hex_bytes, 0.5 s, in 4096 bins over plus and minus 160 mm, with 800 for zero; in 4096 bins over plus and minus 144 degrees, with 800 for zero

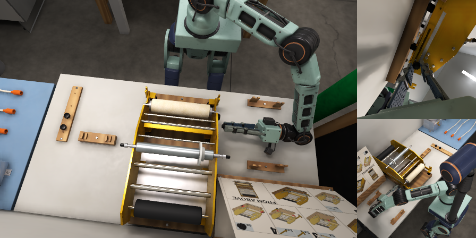R 211 788 242, -100 -1 10, -6 -77 -64, 23. Base. Camera 871, 1 94 33, 100 -1 0

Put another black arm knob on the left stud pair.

82E7D782D800800800E73800800800
